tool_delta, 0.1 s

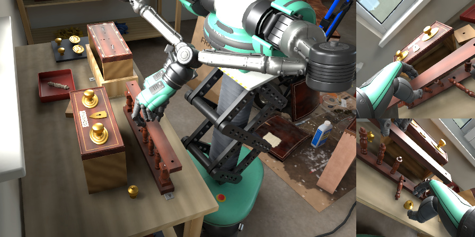R -37 711 885, 0 100 -1, -93 0 -38, 45, tips 15 17 125, 24 77 126, 6 77 126, -10 40 66, -21 39 60. L -47 619 710, 0 100 -1, 92 1 38, 29, tips 15 -24 124, 24 -68 125, 7 -68 126, -10 -43 56, -22 -42 51. Camera 773, 4 65 76, 100 -6 0

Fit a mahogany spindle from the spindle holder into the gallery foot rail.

R499499500500500500499t500501500i500499500m500500500r500500499l500500500 L535501501499499500485t502479494i499509498m499510496r500500500l500500500
